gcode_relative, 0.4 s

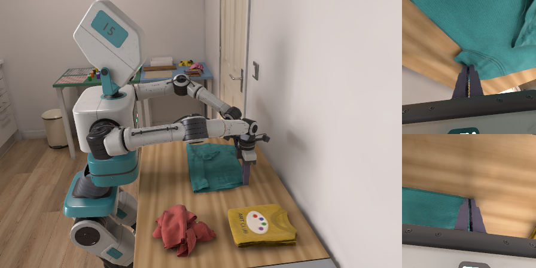R 587 -109 14, 0 0 -100, -2 -100 0, 4. L 633 162 18, 25 35 -91, -83 55 -1, 4. Base. Camera 253 -1233 795, 11 90 -43, 99 -14 -2

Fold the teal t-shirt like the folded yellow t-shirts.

T1 G91 G1 X-0.8 Y-0.3 Z2.6 A-0.2 B-1.8 C0.0 S0.0
T2 G91 G1 X-2.1 Y-0.2 Z5.1 A-0.7 B0.0 C0.7 S5.9
